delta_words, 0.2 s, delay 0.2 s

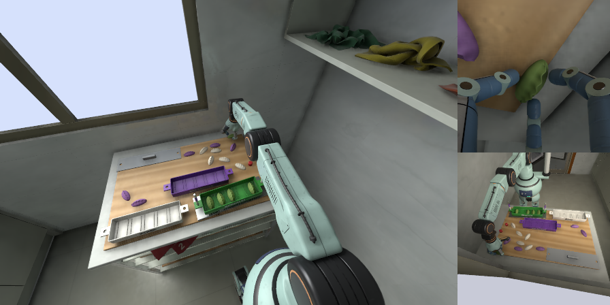R 22 699 755, -6 98 21, -28 -22 93, 40, tips 0 -28 146, 24 14 146, -24 14 146. Base. Camera 1552, 0 76 65, 100 0 0

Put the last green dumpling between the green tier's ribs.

R right 0 tipaway 0 close 8t500504500i496498500m504498500
